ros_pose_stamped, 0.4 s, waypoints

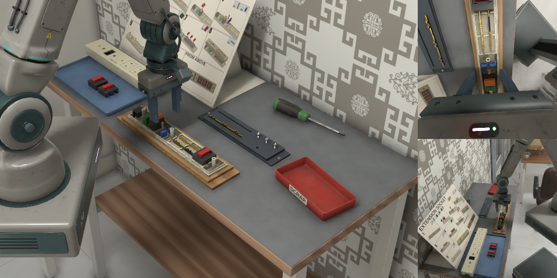R 311 289 78, 0 0 -100, -75 -66 0, 54. Base. Camera 434 -976 951, -1 80 -60, 100 1 -1
pose: {position: {x: 0.3106, y: 0.2893, z: 0.0783}, orientation: {x: -0.912, y: 0.410, z: 0.002, w: 0.001}}
gripper: {position: 0.0537}
base: {forward: 0.0000, left: 0.0000, turn_left: 0.000}

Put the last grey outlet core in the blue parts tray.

pose: {position: {x: 0.3972, y: 0.1879, z: 0.0719}, orientation: {x: -0.912, y: 0.410, z: 0.001, w: 0.000}}
